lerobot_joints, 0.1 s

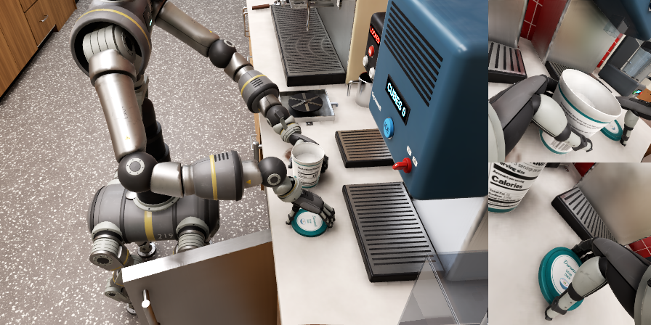R joints 19 56 -18 85 47 -51 8, 551 -468 912, 1 -11 -99, 100 0 1, 81, tips 12 -14 102, 18 93 102, 3 94 102, -11 89 102, -24 87 86. L joints 60 -9 -89 47 -136 -2 -86, 568 -310 961, -16 -93 -34, -99 17 0, 80, tips 12 9 103, 17 -85 105, 3 -83 105, -10 -80 102, -23 -80 90. Torso joints 314. Camera 392 -1170 1739, 0 75 -66, 100 -3 -4
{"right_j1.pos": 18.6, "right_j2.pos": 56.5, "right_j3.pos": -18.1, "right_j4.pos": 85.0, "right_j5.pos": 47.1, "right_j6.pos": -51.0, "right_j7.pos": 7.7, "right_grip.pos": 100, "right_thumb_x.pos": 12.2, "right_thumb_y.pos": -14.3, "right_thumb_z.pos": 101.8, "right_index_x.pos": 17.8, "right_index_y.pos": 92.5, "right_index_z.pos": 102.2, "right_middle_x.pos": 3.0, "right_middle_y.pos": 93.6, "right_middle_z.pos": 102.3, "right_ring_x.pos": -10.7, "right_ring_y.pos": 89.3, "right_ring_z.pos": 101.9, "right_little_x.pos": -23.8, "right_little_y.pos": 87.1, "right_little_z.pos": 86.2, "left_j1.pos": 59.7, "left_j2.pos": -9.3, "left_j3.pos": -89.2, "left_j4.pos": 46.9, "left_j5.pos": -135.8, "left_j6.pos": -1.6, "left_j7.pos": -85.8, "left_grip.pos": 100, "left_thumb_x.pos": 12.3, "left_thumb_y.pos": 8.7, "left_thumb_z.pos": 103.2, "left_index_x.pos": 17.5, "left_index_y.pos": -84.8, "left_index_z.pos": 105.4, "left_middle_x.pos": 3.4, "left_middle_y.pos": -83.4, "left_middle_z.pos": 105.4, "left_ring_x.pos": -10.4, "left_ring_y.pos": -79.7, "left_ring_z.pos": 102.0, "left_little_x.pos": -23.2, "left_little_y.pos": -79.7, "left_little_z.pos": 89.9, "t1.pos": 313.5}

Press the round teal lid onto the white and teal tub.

{"right_j1.pos": 18.4, "right_j2.pos": 56.3, "right_j3.pos": -18.2, "right_j4.pos": 84.7, "right_j5.pos": 47.1, "right_j6.pos": -50.4, "right_j7.pos": 7.5, "right_grip.pos": 99, "right_thumb_x.pos": 12.2, "right_thumb_y.pos": -2.3, "right_thumb_z.pos": 104.8, "right_index_x.pos": 16.8, "right_index_y.pos": 85.6, "right_index_z.pos": 104.2, "right_middle_x.pos": 3.1, "right_middle_y.pos": 92.6, "right_middle_z.pos": 102.6, "right_ring_x.pos": -10.4, "right_ring_y.pos": 86.7, "right_ring_z.pos": 102.6, "right_little_x.pos": -23.8, "right_little_y.pos": 87.0, "right_little_z.pos": 86.3, "left_j1.pos": 60.0, "left_j2.pos": -9.7, "left_j3.pos": -89.7, "left_j4.pos": 46.2, "left_j5.pos": -135.6, "left_j6.pos": -1.9, "left_j7.pos": -85.5, "left_grip.pos": 81, "left_thumb_x.pos": 13.1, "left_thumb_y.pos": 0.9, "left_thumb_z.pos": 105.0, "left_index_x.pos": 17.5, "left_index_y.pos": -78.2, "left_index_z.pos": 106.9, "left_middle_x.pos": 3.3, "left_middle_y.pos": -83.2, "left_middle_z.pos": 105.4, "left_ring_x.pos": -10.4, "left_ring_y.pos": -78.9, "left_ring_z.pos": 102.0, "left_little_x.pos": -23.5, "left_little_y.pos": -81.1, "left_little_z.pos": 89.9, "t1.pos": 313.3}
